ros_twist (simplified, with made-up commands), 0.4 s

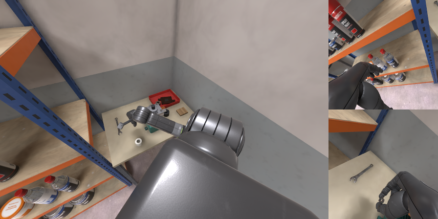R 419 -313 137, 10 0 -99, 94 -34 10, 4, tips 15 31 124, 16 54 125, 6 45 65, -10 42 57, -21 41 52. L 329 198 143, 0 0 -100, -100 8 0, 96, tips 15 12 123, 21 -106 124, 4 -106 125, -13 -107 122, -28 -104 102. Base. Head -58 47. Camera 31 -68 717, 36 -57 -74, -85 -53 0

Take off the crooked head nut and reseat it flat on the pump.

right_twist: {linear: {x: 0.072, y: 0.074, z: -0.094}, angular: {x: 0.55, y: -0.17, z: -0.43}}
right_gripper: {position: 0.000}
right_thumb: {thumb_x: 0.000, thumb_y: 0.000, thumb_z: 0.000}
right_index: {index_x: 0.000, index_y: 0.000, index_z: 0.000}
right_middle: {middle_x: 0.000, middle_y: 0.000, middle_z: 0.000}
right_ring: {ring_x: 0.000, ring_y: 0.000, ring_z: 0.000}
right_little: {little_x: 0.000, little_y: 0.000, little_z: 0.000}
left_twist: {linear: {x: 0.001, y: 0.001, z: -0.001}, angular: {x: 0.00, y: 0.00, z: 0.00}}
left_gripper: {position: 0.096}
left_thumb: {thumb_x: 0.000, thumb_y: 0.000, thumb_z: 0.000}
left_index: {index_x: 0.000, index_y: 0.000, index_z: 0.000}
left_middle: {middle_x: 0.000, middle_y: 0.000, middle_z: 0.000}
left_ring: {ring_x: 0.000, ring_y: 0.000, ring_z: 0.000}
left_little: {little_x: 0.000, little_y: 0.000, little_z: 0.000}
cmd_vel: {linear: {x: 0.000, y: 0.000}, angular: {z: 0.000}}
head: {pan: 0.00, tilt: 0.00}
